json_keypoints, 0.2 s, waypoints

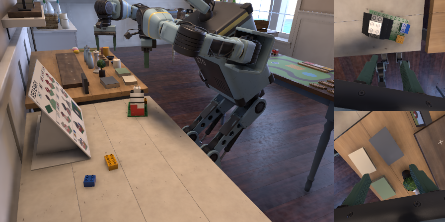R 565 -306 243, 1 0 -100, 95 -32 0, 77. L 449 6 229, 0 -1 -100, -31 -95 1, 45. Base. Camera 857 1115 561, -38 -81 -44, -91 41 3
{"right": {"points": [564.5, -306.7, 363.3, 519.1, -290.4, 243.1, 611.3, -321.8, 243.5]}, "left": {"points": [448.8, 7.3, 349.0, 438.7, -24.7, 229.2, 459.2, 37.4, 228.7]}, "base": [0.0, 0.0, 0.000]}

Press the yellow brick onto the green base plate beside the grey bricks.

{"right": {"points": [564.3, -307.5, 363.3, 519.2, -290.4, 243.1, 611.2, -322.4, 243.5]}, "left": {"points": [448.8, 9.0, 353.0, 439.3, -23.5, 233.3, 459.6, 38.8, 232.7]}, "base": [-0.1, -0.2, 0.000]}
